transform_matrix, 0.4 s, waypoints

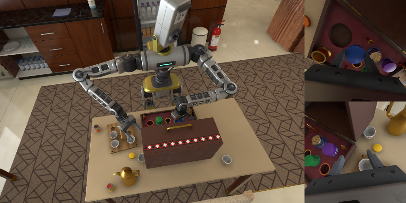R 376 -251 108, 47 44 -76, 67 -74 -1, 69. L 339 48 109, 0 1 -100, 35 -94 -1, 57. Base. Camera 950 -186 1105, -64 6 -77, 16 99 -5
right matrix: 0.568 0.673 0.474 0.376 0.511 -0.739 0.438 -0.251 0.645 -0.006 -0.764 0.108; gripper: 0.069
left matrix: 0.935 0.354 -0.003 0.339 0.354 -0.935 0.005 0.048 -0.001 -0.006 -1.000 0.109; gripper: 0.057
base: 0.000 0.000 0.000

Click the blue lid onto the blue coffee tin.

right matrix: 0.401 0.832 0.384 0.396 0.603 -0.555 0.572 -0.281 0.689 0.003 -0.724 0.101
left matrix: 0.938 0.346 0.002 0.342 0.346 -0.938 -0.002 -0.019 0.002 0.003 -1.000 0.114; gripper: 0.047
